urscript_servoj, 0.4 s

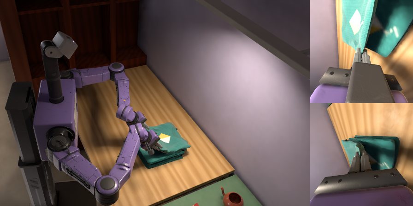R joints 87 55 92 123 -102 -78 -11, 539 -125 917, 60 20 -77, -73 -24 -64, 7. L joints 92 19 88 111 -82 -126 62, 493 16 919, 60 20 -77, -74 -24 -63, 7. Torso joints 671. Base. Camera 245 -1172 2119, 18 75 -64, 98 -17 8
servoj([1.5101, 0.9554, 1.6080, 2.1448, -1.7823, -1.3624, -0.1975]) # right
rq_move(235) # right
servoj([1.5973, 0.3241, 1.5296, 1.9424, -1.4274, -2.2041, 1.0902]) # left
rq_move(237) # left
set_torso([0.671])
set_base([0.000, 0.000, 0.0000])

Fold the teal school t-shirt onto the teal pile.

servoj([1.4634, 1.0106, 1.5747, 2.2245, -1.9006, -1.3216, -0.1518]) # right
rq_move(240) # right
servoj([1.5731, 0.2962, 1.4804, 1.9812, -1.4569, -2.2259, 1.1827]) # left
rq_move(240) # left
set_base([0.000, 0.000, -0.0004])
